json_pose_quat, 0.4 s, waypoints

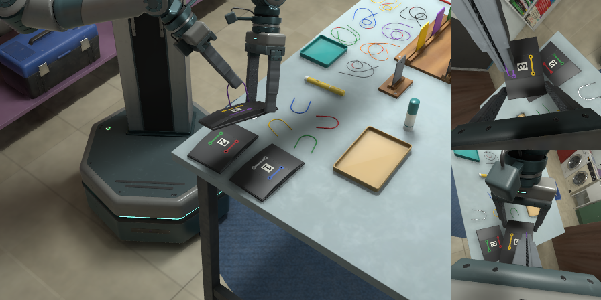R 550 319 233, 15 64 -75, 77 40 50, 2. L 539 379 158, 56 -3 -83, -77 -40 -50, 104. Camera 1683 378 1159, -70 -5 -71, -6 100 -1
{"right": {"position": [0.550, 0.319, 0.233], "rotation": [0.084, -0.429, -0.831, -0.342], "gripper": 0.002}, "left": {"position": [0.539, 0.379, 0.158], "rotation": [0.147, -0.796, 0.530, -0.252], "gripper": 0.104}}

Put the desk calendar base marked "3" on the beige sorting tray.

{"right": {"position": [0.558, 0.320, 0.226], "rotation": [0.089, -0.431, -0.831, -0.341], "gripper": 0.000}, "left": {"rotation": [0.146, -0.796, 0.529, -0.253], "gripper": 0.094}}
